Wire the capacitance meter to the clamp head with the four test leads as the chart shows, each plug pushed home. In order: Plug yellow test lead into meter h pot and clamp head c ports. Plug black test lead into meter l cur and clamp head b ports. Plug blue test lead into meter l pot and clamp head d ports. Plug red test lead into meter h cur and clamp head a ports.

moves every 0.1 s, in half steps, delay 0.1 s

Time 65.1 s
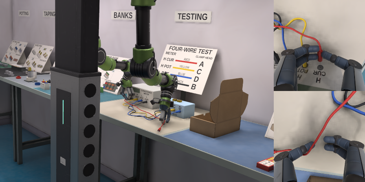C511 R546632695503600507538493592020t500481629i512518631m488518631e512548635 L493625798510599490440514579005t500513627i512491630m488491630e445546724

R491496478500564500500
R494494478500560500500
R497486481503552500500
R498474486506542497500
R497466484509538495500
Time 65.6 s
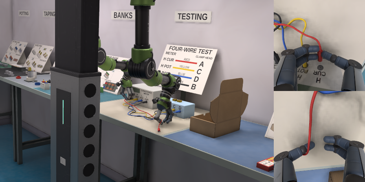C511 R545630691506600505572492569021t500481629i512518631m488518631e510548631 L493625798510599490440514579005t500513627i512491630m488491630e445546724

R494460478510542493500
R491466465509550495500
R487476453504560502500
R485486444500566506500t500500501
R484492440497568508500
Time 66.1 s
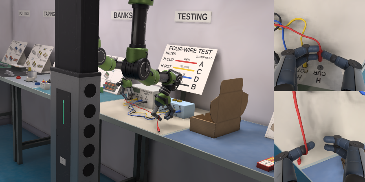C511 R544624685511599507591487540021t500480629i512518631m488518631e503548622 L493625798510599490440514579005t500513627i512491630m488491630e445546724

R484496437497570508500
R482498435498570507500
R482498435500570506500
R482496435498570504500t500501499
R483500442498562504500
